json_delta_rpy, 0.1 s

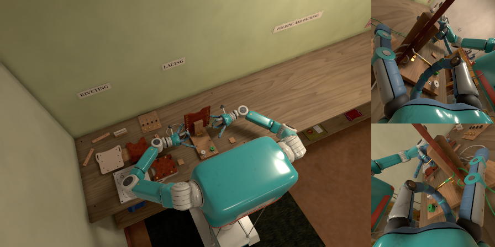R 426 -72 126, 0 99 -14, -1 -14 -99, 0, tips 0 -6 111, 89 0 115, 0 7 112, -89 0 115. L 427 82 126, 0 -99 -14, 1 -14 99, 0, tips 0 6 111, 89 0 114, 0 -7 111, -90 0 114. Base. Camera -244 330 1379, 51 -17 -84, -40 -92 -5

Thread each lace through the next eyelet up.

{"right": {"position": {"x": 5.8, "y": 0.1, "z": 0.1}}, "left": {"position": {"x": 5.3, "y": -0.1, "z": 0.2}}}
